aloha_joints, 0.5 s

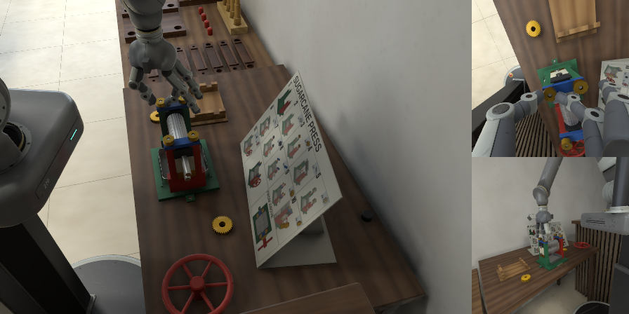R joints -77 24 -18 128 5 36 38, 264 358 214, -1 -1 -100, 100 1 -1, 20, tips 0 -24 175, 30 98 175, 0 19 177, -30 99 175. Torso joints 884. Base. Camera 532 -427 845, -6 68 -73, 100 9 0
[-1.342, 0.412, -0.322, 2.229, 0.090, 0.630, 0.656, 0.13, 0.000, -0.024, 0.175, 0.030, 0.098, 0.175, 0.000, 0.019, 0.177, -0.030, 0.099, 0.175, 0.884, 0.000, 0.000, 0.000]

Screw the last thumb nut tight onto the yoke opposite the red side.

[-1.436, 0.429, -0.420, 2.223, 0.155, 0.639, 0.993, 0.00, 0.000, 0.005, 0.162, 0.030, 0.097, 0.176, 0.000, -0.021, 0.155, -0.030, 0.099, 0.175, 0.884, 0.000, 0.000, 0.000]
